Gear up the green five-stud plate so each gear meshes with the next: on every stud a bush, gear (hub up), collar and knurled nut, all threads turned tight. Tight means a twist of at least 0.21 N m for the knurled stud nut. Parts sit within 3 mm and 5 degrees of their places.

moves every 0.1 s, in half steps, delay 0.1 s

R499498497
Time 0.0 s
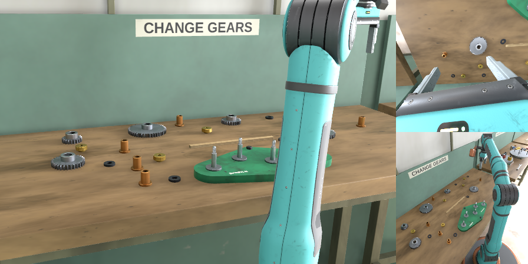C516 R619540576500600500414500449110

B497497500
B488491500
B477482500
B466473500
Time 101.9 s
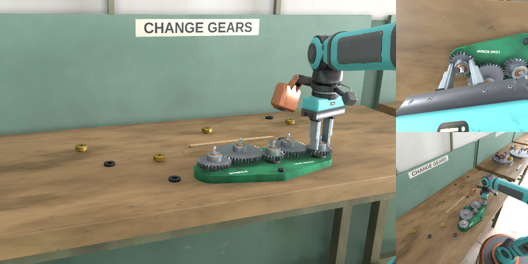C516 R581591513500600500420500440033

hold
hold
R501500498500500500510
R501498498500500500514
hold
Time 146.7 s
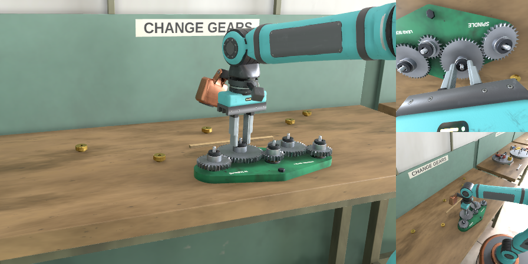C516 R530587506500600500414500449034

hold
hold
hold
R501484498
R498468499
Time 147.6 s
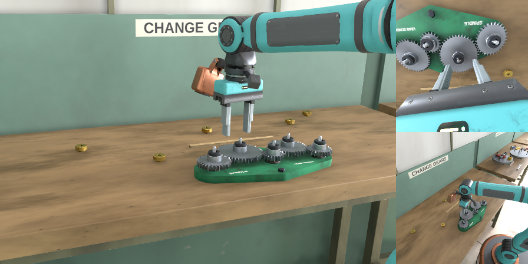C516 R525578507500600500415500447050

R354498527500490500500
R342514530500492500500
R338520529499492502500
R338522529499492502500
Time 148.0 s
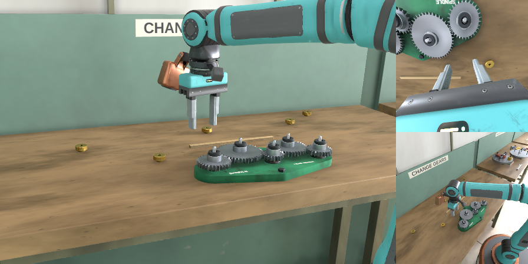C516 R504578511501600500417501444050

R338524529499490502500
R338524529499490502500
R338526531501490503500
R338526529501492503500
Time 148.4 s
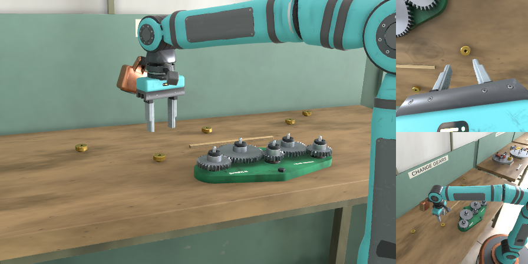C516 R478582516501600500420500440050

R340526530501492503500
R340524530500492500500
R345524529500492500500
R353526528499492502500
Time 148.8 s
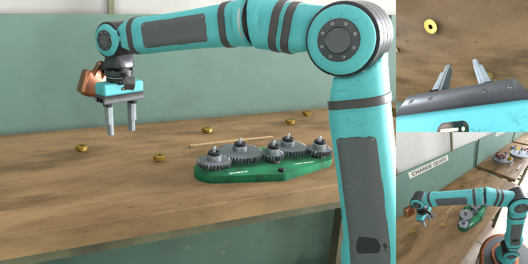C516 R449587521501600500424501436050

R372528525499492502500
R398528520
R428528513
R458524507
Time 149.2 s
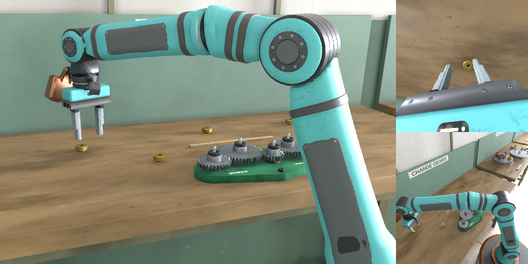C516 R431592524501600500426500433050

R481516505
hold
hold
hold
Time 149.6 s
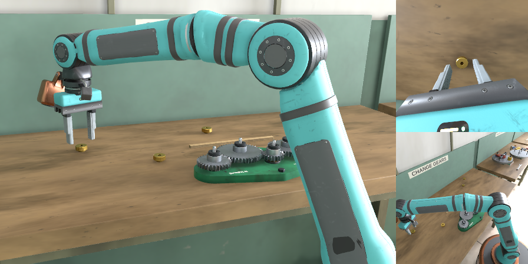C516 R428594525500600500426500433050

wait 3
R504496500
hold
hold
R503510499
R502522501
R502530501
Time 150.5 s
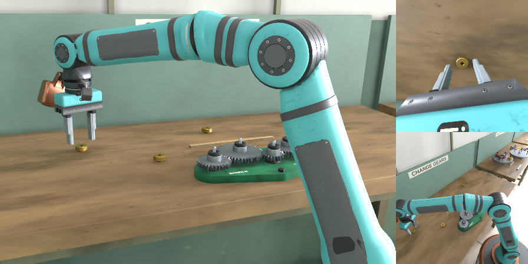C516 R428595525500600500426500433050

R502530501
R503520499
hold
hold
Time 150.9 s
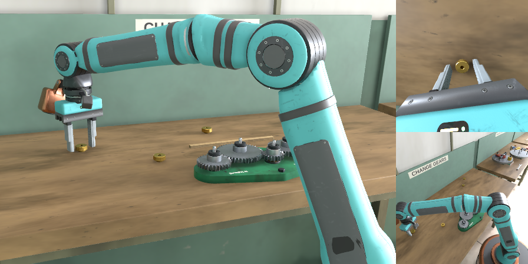C516 R428600525500600500426500433050

R503498499500500500460
R503498499500500500460
R503498499500500500462
hold
